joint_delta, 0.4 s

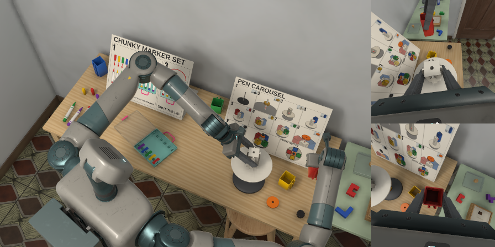R joints 64 52 -44 86 -106 89 -8, 726 -409 201, 34 21 -92, 53 -85 0, 51. L joints 101 8 -108 104 -115 41 51, 597 -200 198, 32 -56 -77, -87 -50 0, 52. Torso joints 671. Base. Camera -186 -591 1775, 39 38 -84, 65 -76 -4

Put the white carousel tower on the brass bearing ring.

R500500500500500500500490 L488500498499484500505490 B500500500
